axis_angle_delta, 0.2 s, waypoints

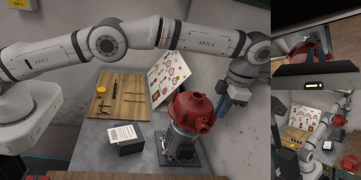R 799 -7 291, 0 0 -100, -7 -100 0, 14. Base. Camera 507 -429 637, 1 82 -58, 99 7 11

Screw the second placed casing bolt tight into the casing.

position: 0.0 0.1 0.0; rotation: 0.00 0.00 1.00 10.2; gripper: 0.0
